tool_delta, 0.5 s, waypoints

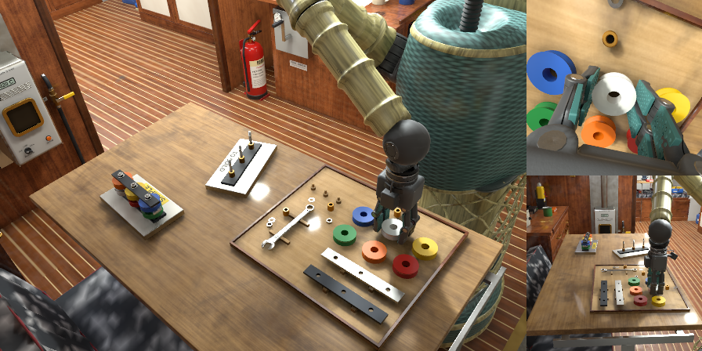R 223 767 704, -1 100 0, 74 0 -67, 48. Camera 1653, -6 64 76, 100 9 0

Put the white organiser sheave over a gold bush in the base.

R484425420500501496494
